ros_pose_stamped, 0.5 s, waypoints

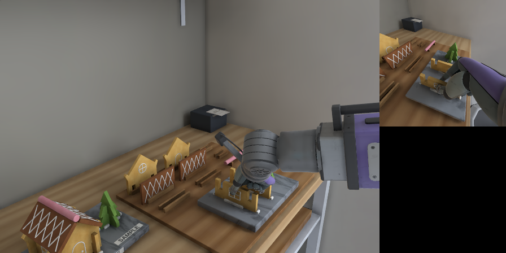R 632 12 74, 49 4 -87, -2 -100 -6, 0, tips 16 39 123, 16 61 122, 7 33 70, -8 28 64, -17 31 56. Base. Camera 297 599 506, 59 -72 -37, -78 -63 -2
pose: {position: {x: 0.6317, y: 0.0117, z: 0.0735}, orientation: {x: -0.968, y: 0.017, z: -0.250, w: 0.025}}
gripper: {position: 0.0000}
thumb: {thumb_x: 0.0157, thumb_y: 0.0387, thumb_z: 0.1226}
index: {index_x: 0.0161, index_y: 0.0609, index_z: 0.1220}
middle: {middle_x: 0.0068, middle_y: 0.0329, middle_z: 0.0705}
ring: {ring_x: -0.0083, ring_y: 0.0283, ring_z: 0.0643}
little: {little_x: -0.0171, little_y: 0.0312, little_z: 0.0556}
base: {forward: 0.0000, left: 0.0000, turn_left: 0.000}

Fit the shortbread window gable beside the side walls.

pose: {position: {x: 0.6314, y: 0.0116, z: 0.0983}, orientation: {x: -0.968, y: 0.017, z: -0.250, w: 0.025}}
gripper: {position: 0.0093}
thumb: {thumb_x: 0.0156, thumb_y: 0.0269, thumb_z: 0.1225}
index: {index_x: 0.0149, index_y: 0.0687, index_z: 0.1231}
middle: {middle_x: 0.0068, middle_y: 0.0343, middle_z: 0.0788}
ring: {ring_x: -0.0083, ring_y: 0.0288, ring_z: 0.0717}
little: {little_x: -0.0173, little_y: 0.0311, little_z: 0.0655}
